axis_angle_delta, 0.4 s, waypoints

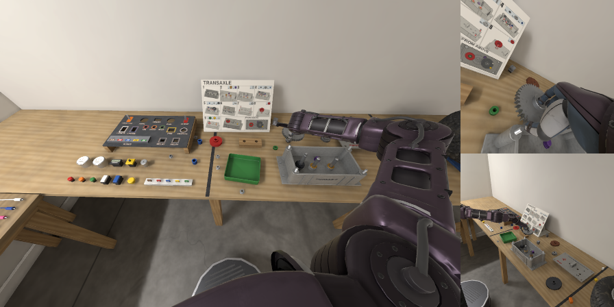R 520 -477 173, 8 -10 -99, 62 -77 13, 20, tips 14 20 104, 13 67 105, 5 38 53, -9 36 47, -18 35 43. Base. Head -20 50. Camera 126 -31 671, 60 -22 -77, -34 -94 0

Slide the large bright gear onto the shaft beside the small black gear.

position: -11.6 -5.9 1.2; rotation: -0.70 -0.71 0.00 0.4; gripper: 0.4; thumb: 0.3 3.9 -2.0; index: 0.8 -4.8 -2.5; middle: 0.0 0.0 0.0; ring: 0.0 -0.1 0.0; little: 0.0 0.0 0.0
base: 0.0 0.0 0.0
